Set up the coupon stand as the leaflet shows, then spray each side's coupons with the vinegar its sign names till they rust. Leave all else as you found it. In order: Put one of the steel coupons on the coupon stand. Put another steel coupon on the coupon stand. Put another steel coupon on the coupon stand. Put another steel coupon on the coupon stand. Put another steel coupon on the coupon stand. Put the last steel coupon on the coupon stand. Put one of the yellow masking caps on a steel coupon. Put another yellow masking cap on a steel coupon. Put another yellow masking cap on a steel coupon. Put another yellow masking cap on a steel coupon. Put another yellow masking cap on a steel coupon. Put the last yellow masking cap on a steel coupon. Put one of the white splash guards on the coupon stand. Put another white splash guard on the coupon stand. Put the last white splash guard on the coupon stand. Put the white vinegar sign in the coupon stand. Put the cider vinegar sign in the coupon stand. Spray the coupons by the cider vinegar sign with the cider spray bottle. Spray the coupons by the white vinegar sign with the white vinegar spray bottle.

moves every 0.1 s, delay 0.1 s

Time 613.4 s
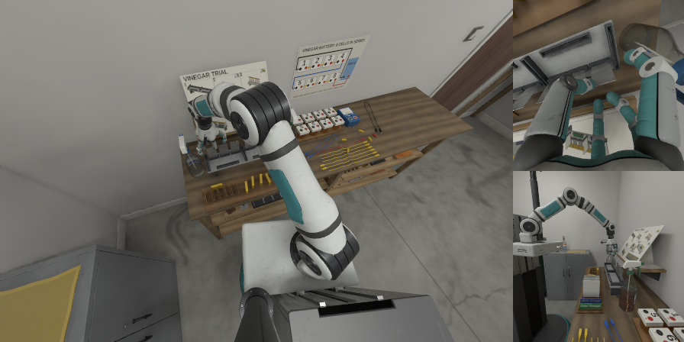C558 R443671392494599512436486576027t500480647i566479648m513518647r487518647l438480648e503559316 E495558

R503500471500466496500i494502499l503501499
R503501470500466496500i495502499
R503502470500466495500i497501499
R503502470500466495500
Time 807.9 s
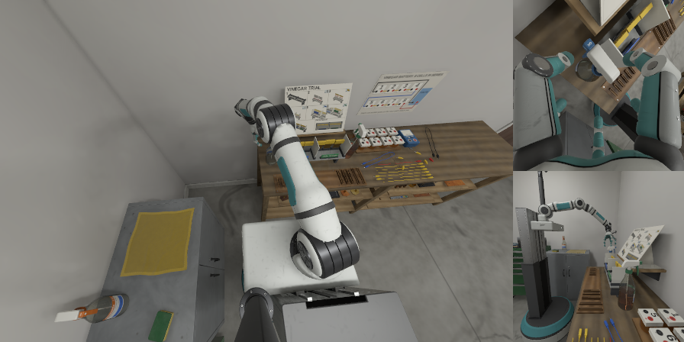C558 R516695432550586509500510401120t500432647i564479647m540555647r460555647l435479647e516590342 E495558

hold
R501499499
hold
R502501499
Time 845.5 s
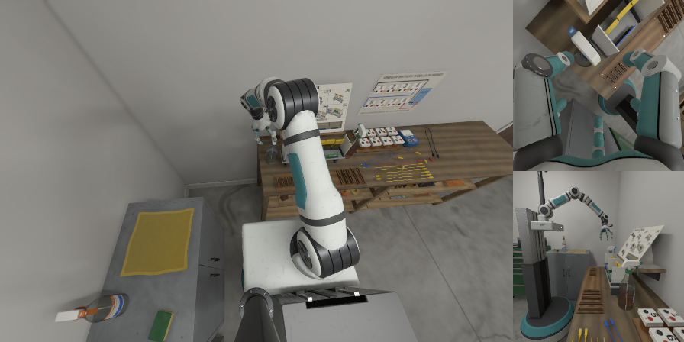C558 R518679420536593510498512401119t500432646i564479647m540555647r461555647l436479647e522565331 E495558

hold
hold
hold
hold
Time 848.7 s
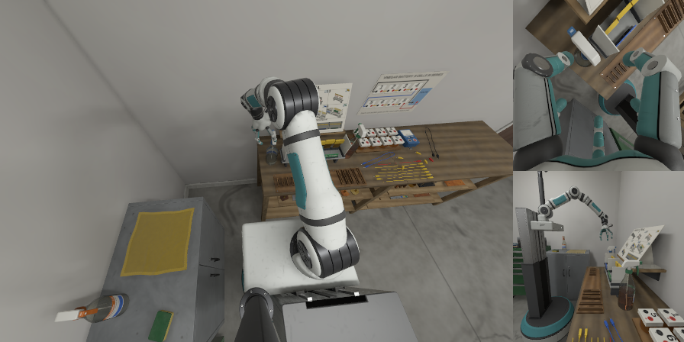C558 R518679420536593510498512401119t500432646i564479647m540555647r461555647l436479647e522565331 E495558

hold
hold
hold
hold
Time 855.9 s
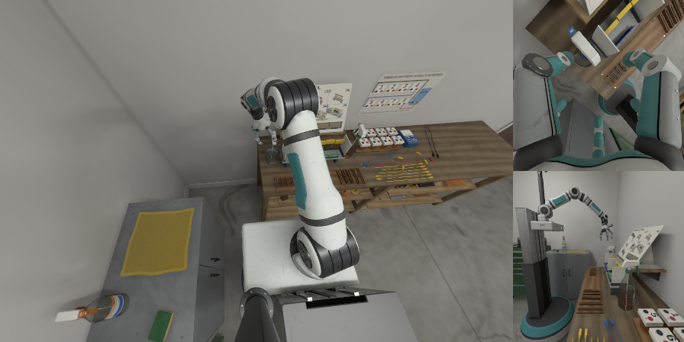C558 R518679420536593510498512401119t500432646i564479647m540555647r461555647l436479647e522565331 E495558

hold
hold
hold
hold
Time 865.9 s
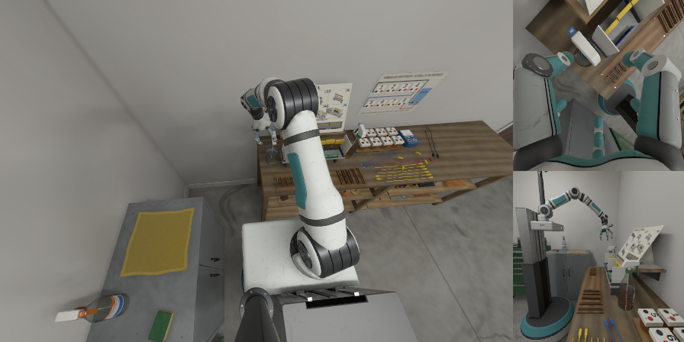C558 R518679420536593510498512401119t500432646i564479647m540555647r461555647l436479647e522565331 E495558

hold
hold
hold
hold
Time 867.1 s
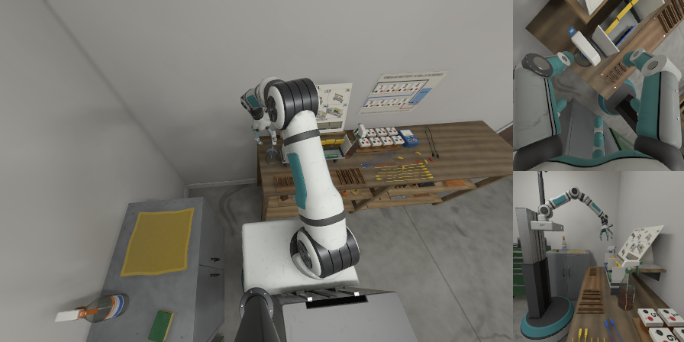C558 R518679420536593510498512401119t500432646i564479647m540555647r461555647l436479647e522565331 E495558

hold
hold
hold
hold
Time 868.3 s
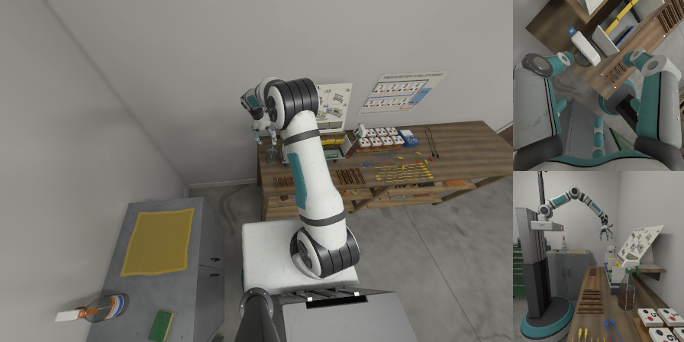C558 R518679420536593510498512401119t500432646i564479647m540555647r461555647l436479647e522565331 E495558

hold
hold
hold
hold
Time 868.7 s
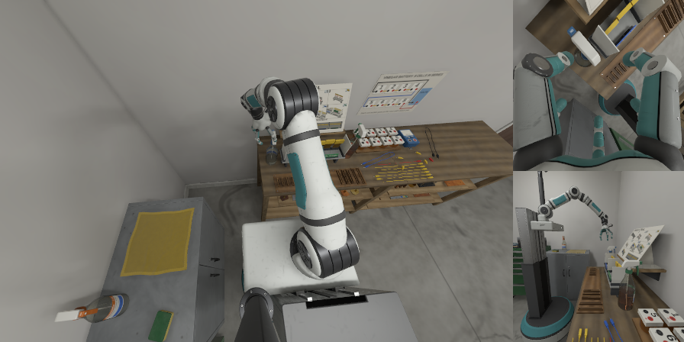C558 R518679420536593510498512401119t500432646i564479647m540555647r461555647l436479647e522565331 E495558

hold
hold
hold
hold
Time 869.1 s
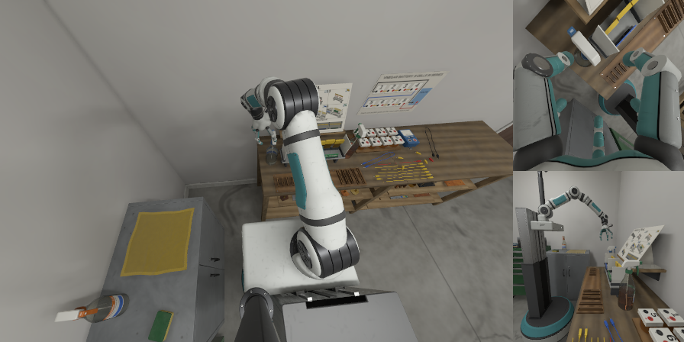C558 R518679420536593510498512401119t500432646i564479647m540555647r461555647l436479647e522565331 E495558

hold
hold
hold
hold
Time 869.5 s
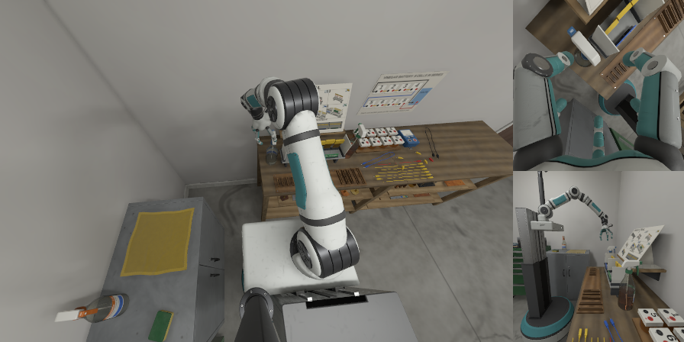C558 R517679420536593510498512401119t500432646i564479647m540555647r461555647l436479647e522565331 E495558

hold
hold
hold
hold
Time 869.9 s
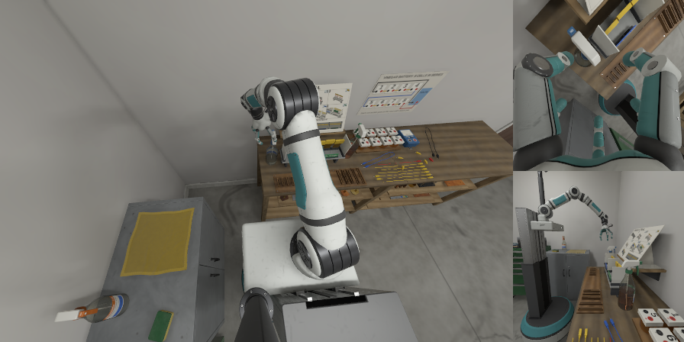C558 R518679420536593510498512401119t500432646i564479647m540555647r461555647l436479647e522565331 E495558

hold
hold
hold
hold
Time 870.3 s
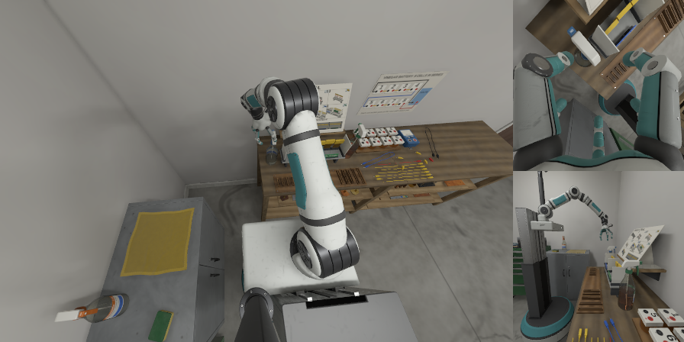C558 R517679420536593510498512401119t500432646i564479647m540555647r461555647l436479647e522565331 E495558

hold
hold
hold
hold
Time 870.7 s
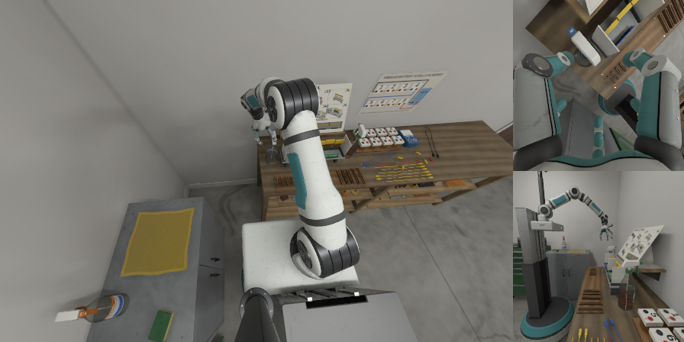C558 R518679420536593510498512401119t500432646i564479647m540555647r461555647l436479647e522565331 E495558

hold
hold
hold
hold
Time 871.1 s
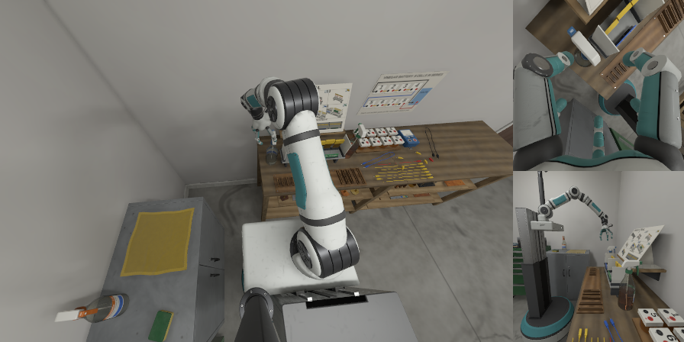C558 R518679420536593510498512401119t500432646i564479647m540555647r461555647l436479647e522565331 E495558

hold
hold
hold
hold
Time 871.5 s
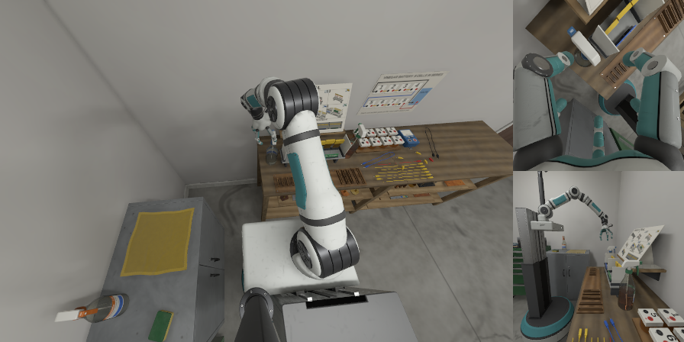C558 R518679420536593510498512401119t500432646i564479647m540555647r461555647l436479647e522565331 E495558

hold
hold
hold
hold
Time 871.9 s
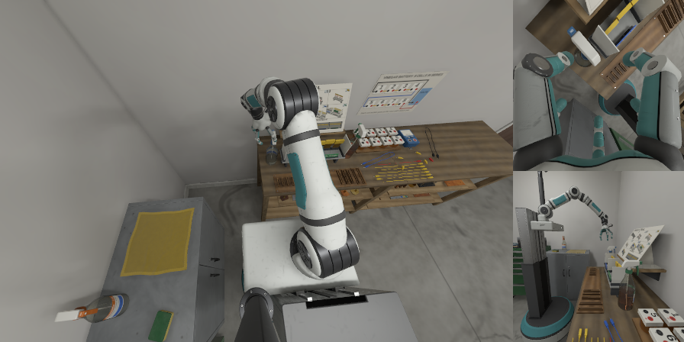C558 R518679420536593510498512401119t500432646i564479647m540555647r461555647l436479647e522565331 E495558

hold
hold
hold
hold
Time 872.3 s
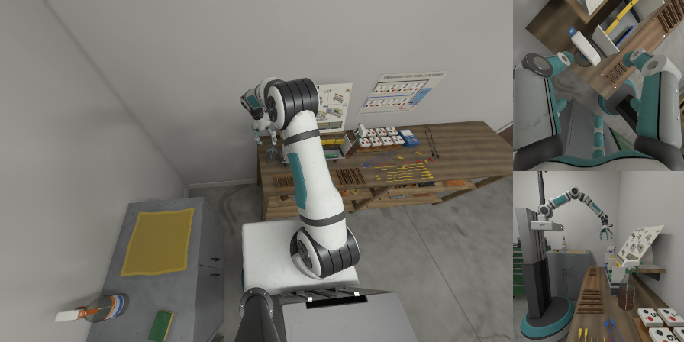C558 R518679420536593510498512401119t500432646i564479647m540555647r461555647l436479647e522565331 E495558

hold
hold
hold
hold
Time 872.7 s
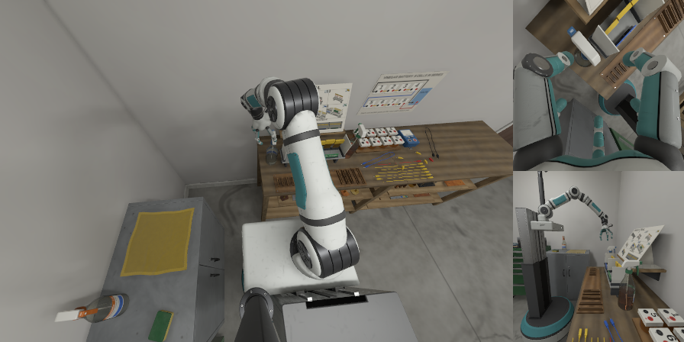C558 R517679420536593510498512401119t500432646i564479647m540555647r461555647l436479647e522565331 E495558

hold
hold
hold
hold
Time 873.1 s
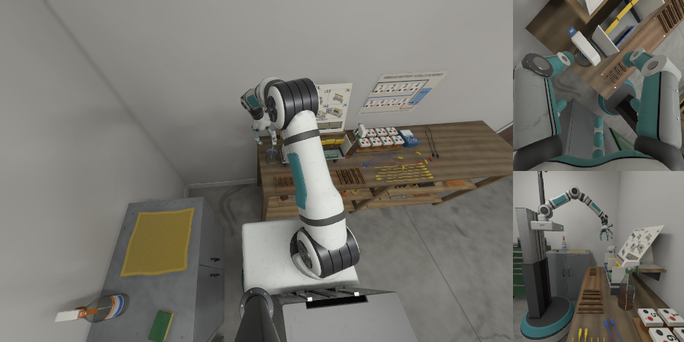C558 R517679420536593510498512401119t500432646i564479647m540555647r461555647l436479647e522565331 E495558

hold
hold
hold
hold
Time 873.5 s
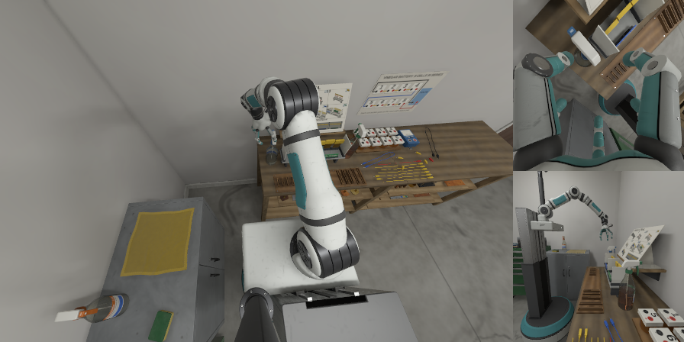C558 R518679420536593510498512401119t500432646i564479647m540555647r461555647l436479647e522565331 E495558

hold
hold
hold
hold
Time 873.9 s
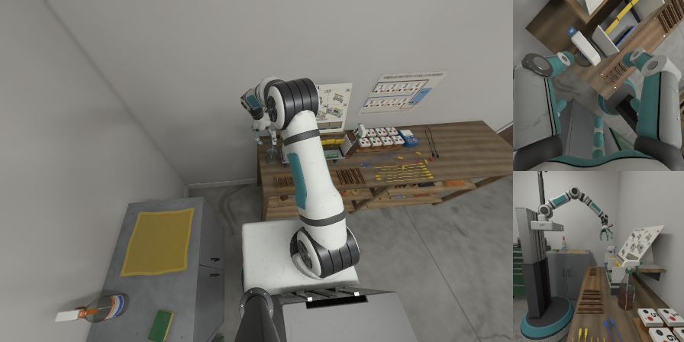C558 R517679420536593510498512401119t500432646i564479647m540555647r461555647l436479647e522565331 E495558

hold
hold
hold
hold
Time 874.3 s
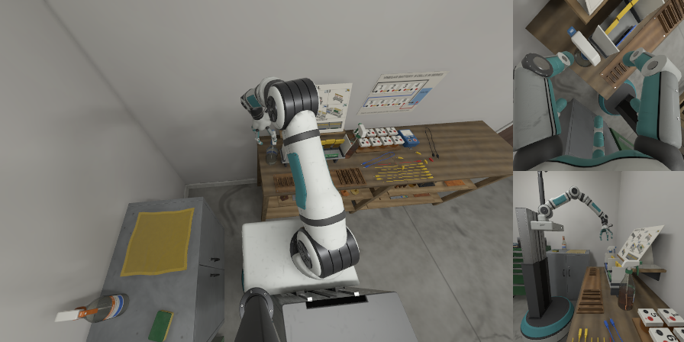C558 R518679420536593510498512401119t500432646i564479647m540555647r461555647l436479647e522565331 E495558

hold
hold
hold
hold
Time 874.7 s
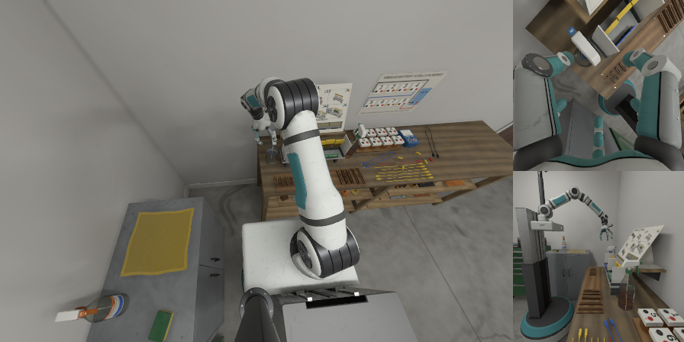C558 R518679420536593510498512401119t500432646i564479647m540555647r461555647l436479647e522565331 E495558

hold
hold
hold
hold
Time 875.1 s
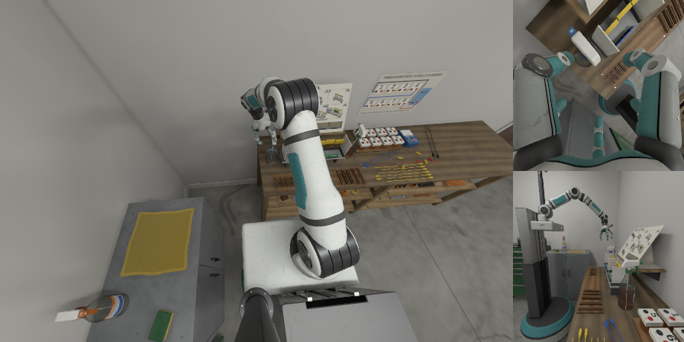C558 R518679420536593510498512401119t500432646i564479647m540555647r461555647l436479647e522565331 E495558

hold
hold
hold
hold
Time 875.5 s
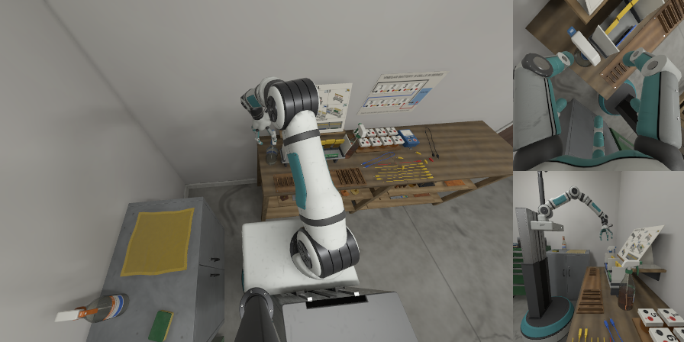C558 R517679420536593510498512401119t500432646i564479647m540555647r461555647l436479647e522565331 E495558

hold
hold
hold
hold
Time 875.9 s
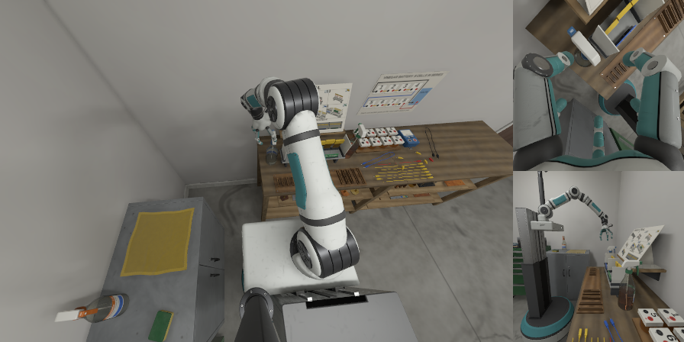C558 R518679420536593510498512401119t500432646i564479647m540555647r461555647l436479647e522565331 E495558

hold
hold
hold
hold
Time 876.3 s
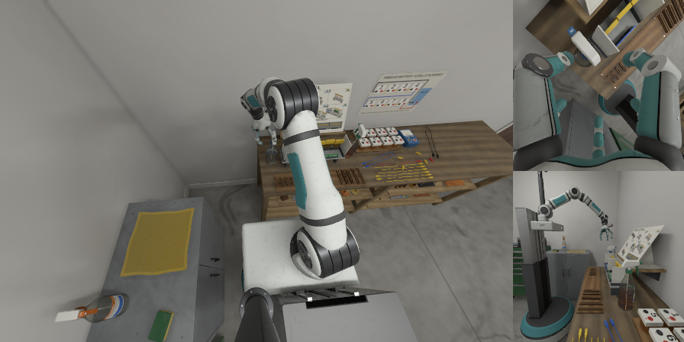C558 R518679420536593510498512401119t500432646i564479647m540555647r461555647l436479647e522565331 E495558

hold
hold
hold
hold
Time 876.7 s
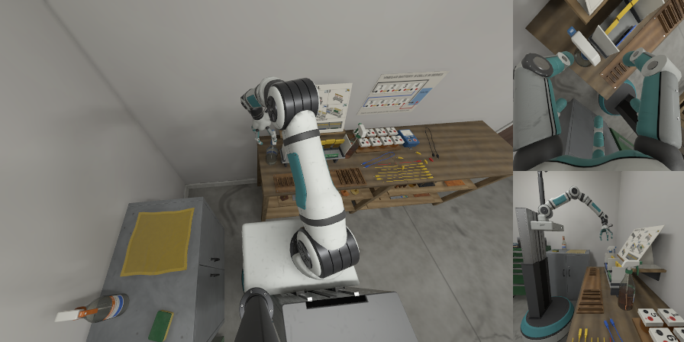C558 R518679420536593510498512401119t500432646i564479647m540555647r461555647l436479647e522565331 E495558

hold
hold
hold
hold
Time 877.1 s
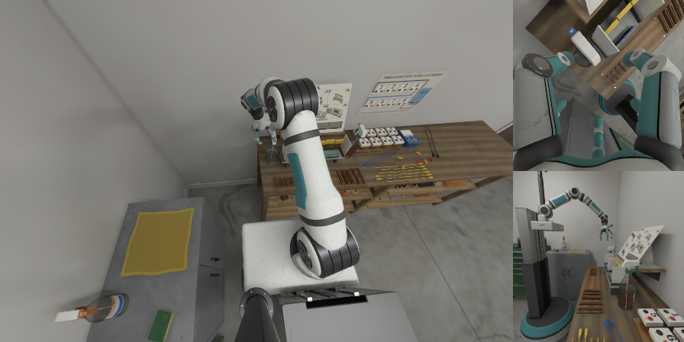C558 R518679420536593510498512401119t500432646i564479647m540555647r461555647l436479647e522565331 E495558

hold
hold
hold
hold
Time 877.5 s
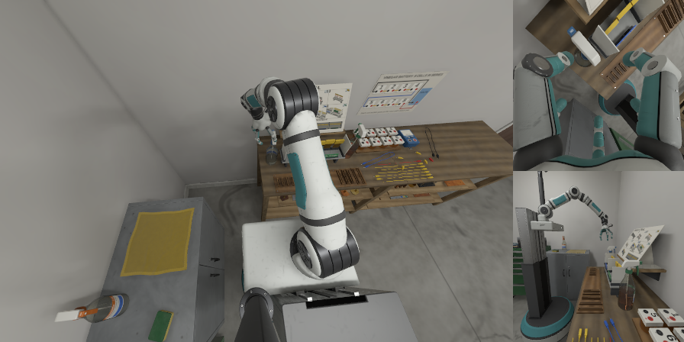C558 R517679420536593510498512401119t500432646i564479647m540555647r461555647l436479647e522565331 E495558

hold
hold
hold
hold
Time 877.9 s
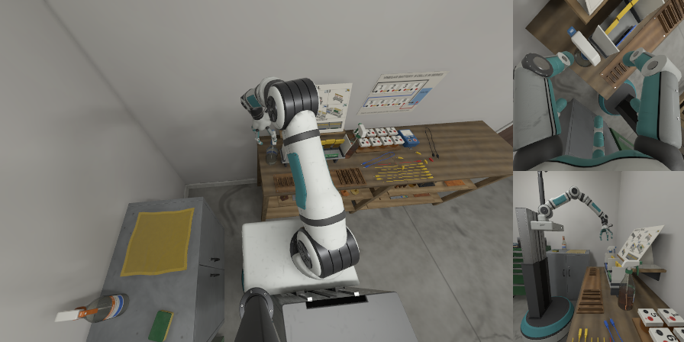C558 R518679420536593510498512401119t500432646i564479647m540555647r461555647l436479647e522565331 E495558

hold
hold
hold
hold
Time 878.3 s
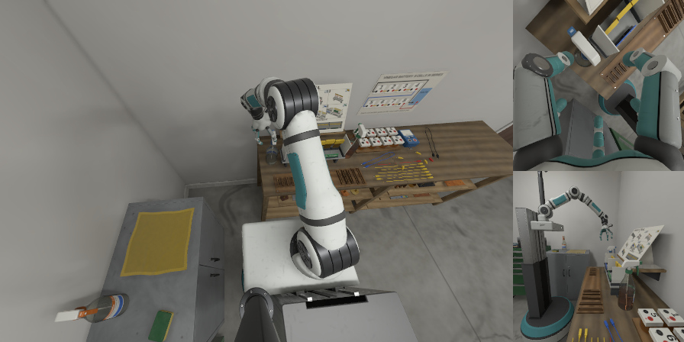C558 R518679420536593510498512401119t500432646i564479647m540555647r461555647l436479647e522565331 E495558

hold
hold
hold
hold
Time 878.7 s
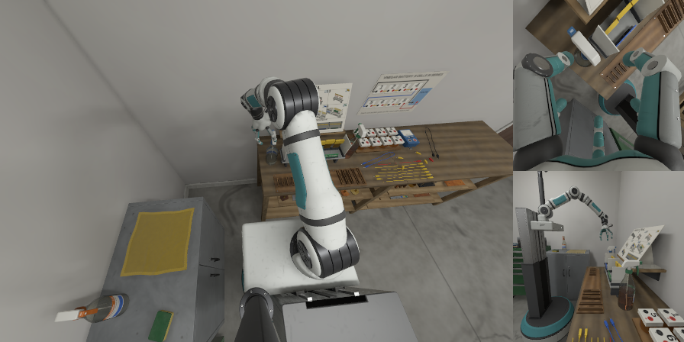C558 R518679420536593510498512401119t500432646i564479647m540555647r461555647l436479647e522565331 E495558

hold
hold
hold
hold
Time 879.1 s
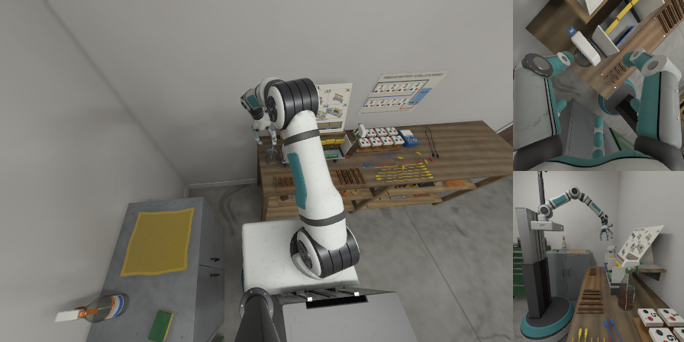C558 R517679420536593510498512401119t500432646i564479647m540555647r461555647l436479647e522565331 E495558

hold
hold
hold
hold
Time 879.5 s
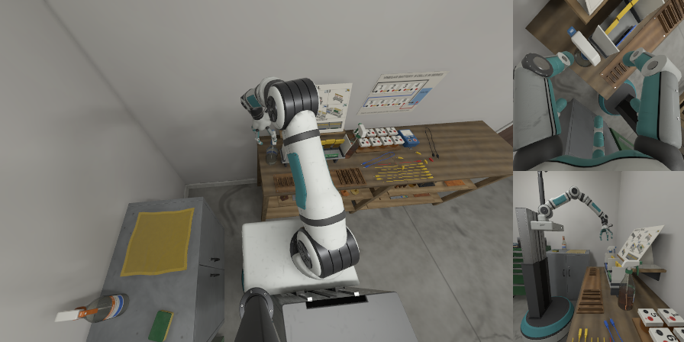C558 R518679420536593510498512401119t500432646i564479647m540555647r461555647l436479647e522565331 E495558

hold
hold
hold
hold
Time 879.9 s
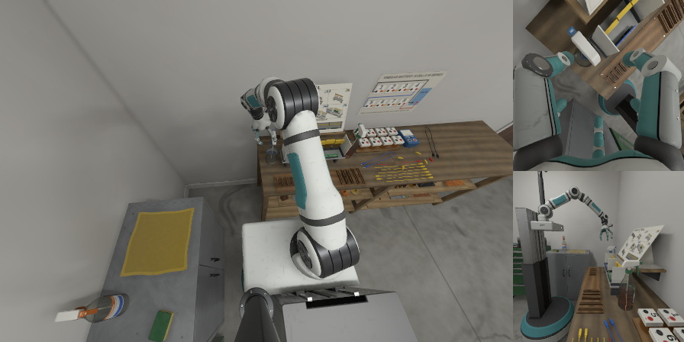C558 R518679420536593510498512401119t500432646i564479647m540555647r461555647l436479647e522565331 E495558

hold
hold
hold
hold
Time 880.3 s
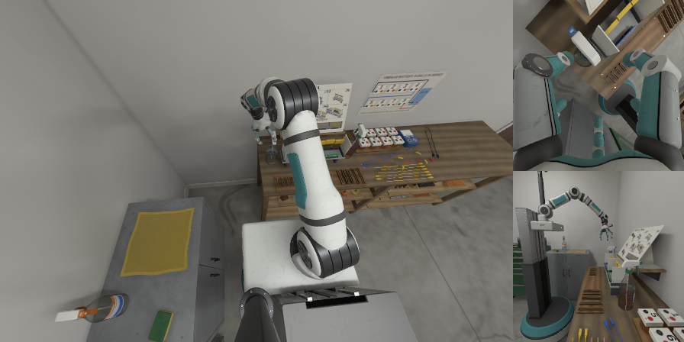C558 R518679420536593510498512401119t500432646i564479647m540555647r461555647l436479647e522565331 E495558

hold
hold
hold
hold
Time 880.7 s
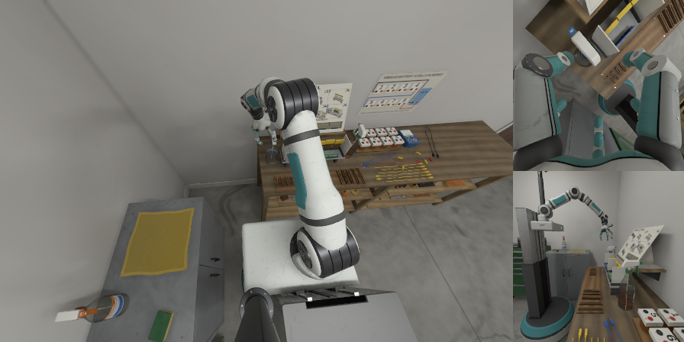C558 R518679420536593510498512401119t500432646i564479647m540555647r461555647l436479647e522565331 E495558

hold
hold
hold
hold
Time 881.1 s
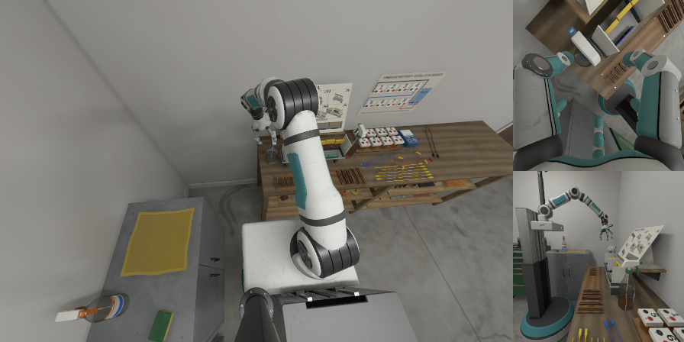C558 R517679420536593510498512401119t500432646i564479647m540555647r461555647l436479647e522565331 E495558

hold
hold
hold
hold
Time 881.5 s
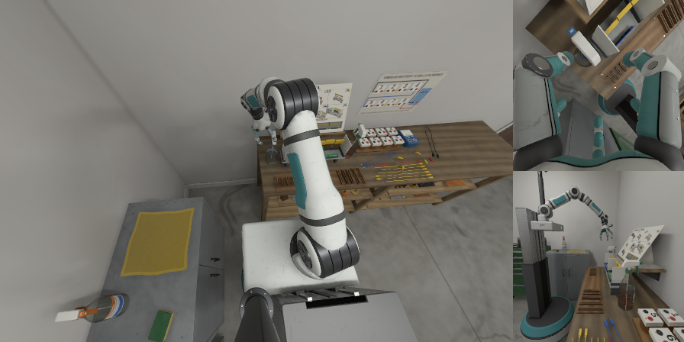C558 R518679420536593510498512401119t500432646i564479647m540555647r461555647l436479647e522565331 E495558

hold
hold
hold
hold
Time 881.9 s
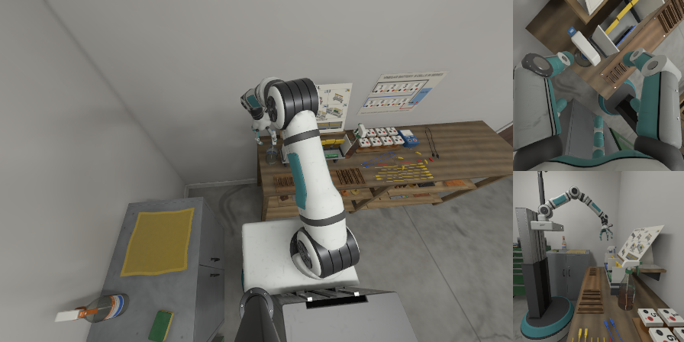C558 R518679420536593510498512401119t500432646i564479647m540555647r461555647l436479647e522565331 E495558

hold
hold
hold
hold
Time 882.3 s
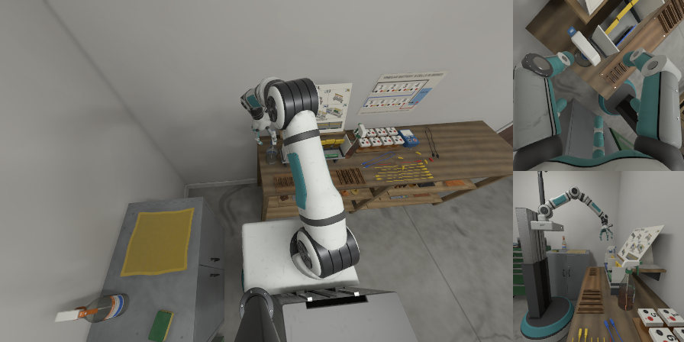C558 R518679420536593510498512401119t500432646i564479647m540555647r461555647l436479647e522565331 E495558

hold
hold
hold
hold
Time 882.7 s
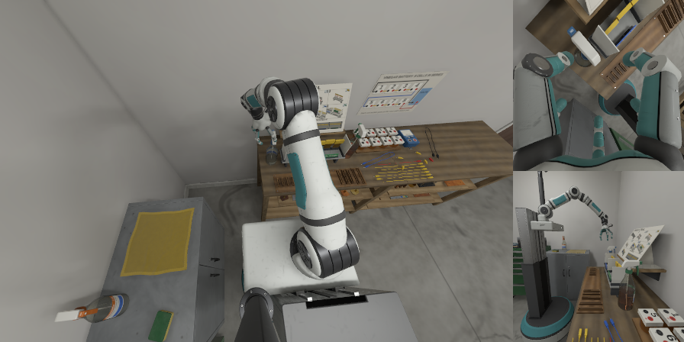C558 R518679420536593510498512401119t500432646i564479647m540555647r461555647l436479647e522565331 E495558

hold
hold
hold
hold
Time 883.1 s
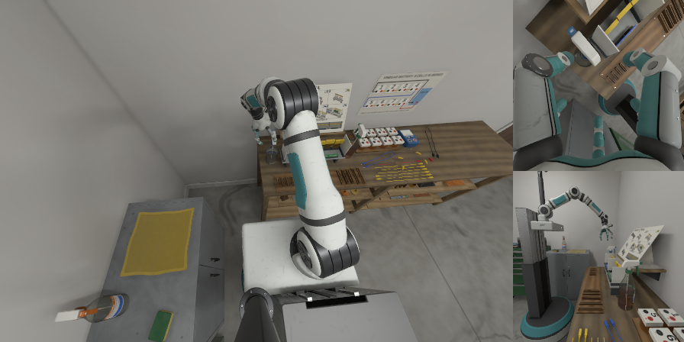C558 R518679420536593510498512401119t500432646i564479647m540555647r461555647l436479647e522565331 E495558

hold
hold
hold
hold
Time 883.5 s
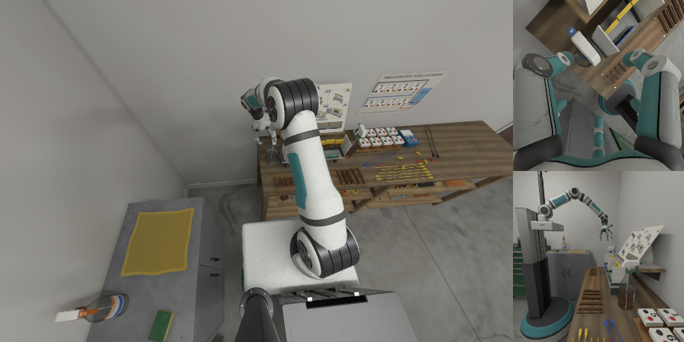C558 R518679420536593510498512401119t500432646i564479647m540555647r461555647l436479647e522565331 E495558

hold
hold
hold
hold
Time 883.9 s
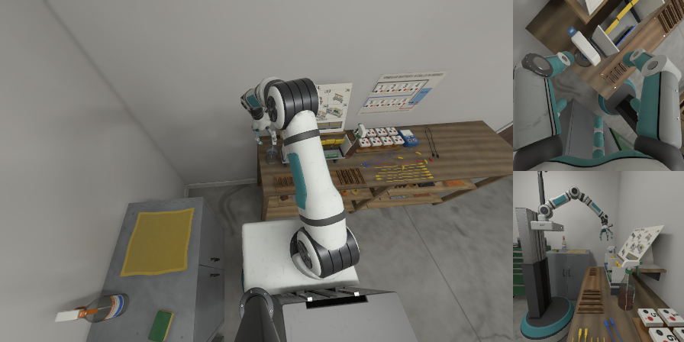C558 R518679420536593510498512401119t500432646i564479647m540555647r461555647l436479647e522565331 E495558

hold
hold
hold
hold
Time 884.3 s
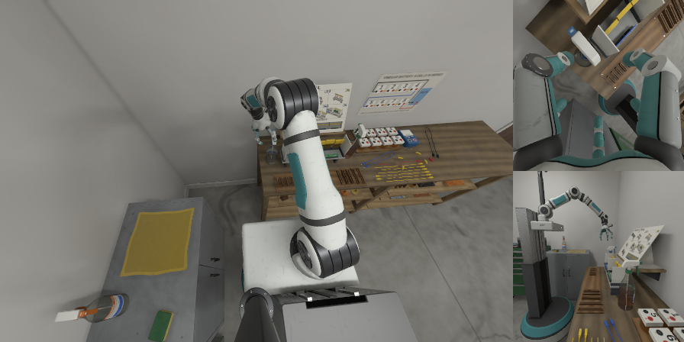C558 R518679420536593510498512401119t500432646i564479647m540555647r461555647l436479647e522565331 E495558

hold
hold
hold
hold
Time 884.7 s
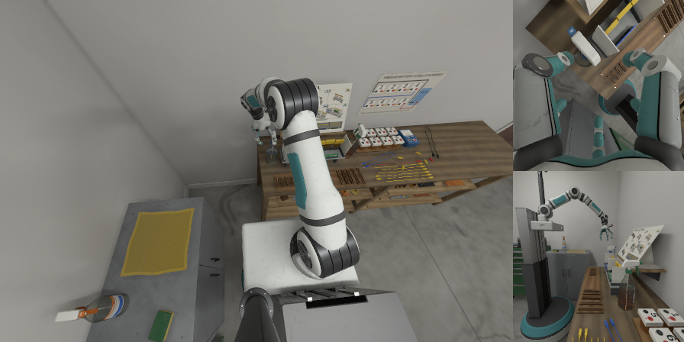C558 R518679420536593510498512401119t500432646i564479647m540555647r461555647l436479647e522565331 E495558

hold
hold
hold
hold
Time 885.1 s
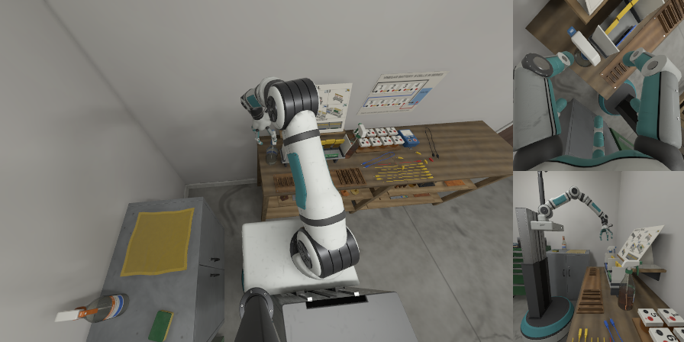C558 R518679420536593510498512401119t500432646i564479647m540555647r461555647l436479647e522565331 E495558

hold
hold
hold
hold
